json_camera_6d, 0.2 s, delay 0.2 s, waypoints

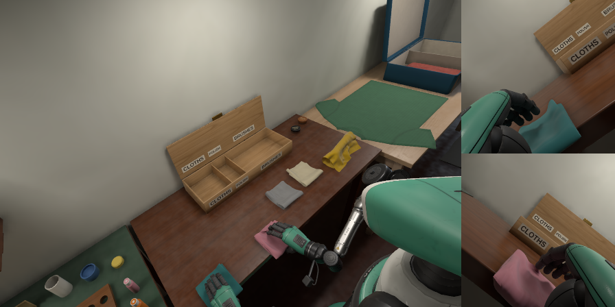R 185 345 928, -36 33 87, -65 -76 2, 76, tips 15 2 125, 21 92 126, 4 93 125, -12 93 122, -27 93 108. L -26 477 827, -23 25 94, 52 85 -10, 78, tips 15 0 124, 21 -94 125, 4 -93 125, -13 -92 122, -28 -94 107. Base. Camera 1692, -15 -75 -65
{"right": {"position": [0.185, 0.345, 0.928], "rotation": [-0.670, 0.560, -0.487, -0.650, -0.759, 0.022], "gripper": 0.076, "thumb": [0.015, 0.002, 0.125], "index": [0.021, 0.092, 0.126], "middle": [0.004, 0.093, 0.125], "ring": [-0.012, 0.093, 0.122], "little": [-0.027, 0.093, 0.108]}, "left": {"position": [-0.026, 0.477, 0.827], "rotation": [0.825, -0.464, 0.323, 0.519, 0.849, -0.104], "gripper": 0.078, "thumb": [0.015, 0.000, 0.124], "index": [0.021, -0.094, 0.125], "middle": [0.004, -0.093, 0.125], "ring": [-0.013, -0.092, 0.122], "little": [-0.028, -0.094, 0.107]}, "base": [0.000, 0.000, 0.000]}

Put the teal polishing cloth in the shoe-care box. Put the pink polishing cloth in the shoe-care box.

{"right": {"position": [0.188, 0.343, 0.924], "rotation": [-0.668, 0.561, -0.488, -0.653, -0.757, 0.023], "gripper": 0.063, "thumb": [0.015, 0.007, 0.124], "index": [0.021, 0.085, 0.126], "middle": [0.004, 0.085, 0.125], "ring": [-0.012, 0.087, 0.122], "little": [-0.027, 0.086, 0.109]}, "left": {"position": [-0.025, 0.476, 0.821], "rotation": [0.826, -0.460, 0.326, 0.516, 0.850, -0.107], "gripper": 0.058, "thumb": [0.016, -0.017, 0.124], "index": [0.021, -0.083, 0.126], "middle": [0.004, -0.088, 0.125], "ring": [-0.013, -0.085, 0.122], "little": [-0.028, -0.088, 0.109]}, "base": [0.000, -0.001, 0.000]}
